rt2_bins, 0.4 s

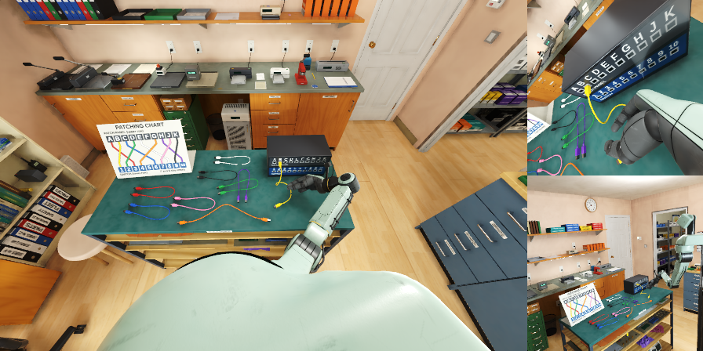R 446 -404 965, 38 87 -31, 60 -49 -63, 9, tips 19 37 149, 21 76 150, 8 53 89, -13 49 79. Base. Head -31 52. Camera 95 -39 1676, 53 -32 -79, -51 -86 0

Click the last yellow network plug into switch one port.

0 120 131 123 90 109 168 237 128 128 128 128 128 128 128 128 128 128 128 128 128 128 128 128 128
